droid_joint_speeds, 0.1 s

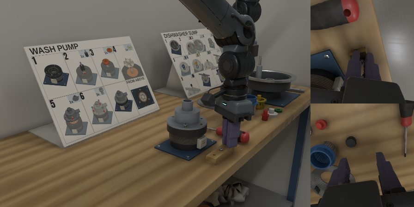R joints 107 42 -124 122 -64 -1 -8, 390 -213 150, 0 1 -100, 10 99 1, 46. L joints 88 1 -124 106 -58 -11 74, 312 -6 30, 0 0 -100, -87 48 0, 10. Torso joints 586. Base. Camera -4 689 374, 61 -73 -31, -77 -64 0

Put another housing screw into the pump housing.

[0.00, 0.00, 0.00, 0.00, 0.00, 0.00, 0.00, 0.51, 0.07, 0.02, 0.06, 0.09, -0.06, 0.03, 0.07, 1.00, 0.000, 0.000, 0.000, 0.00]
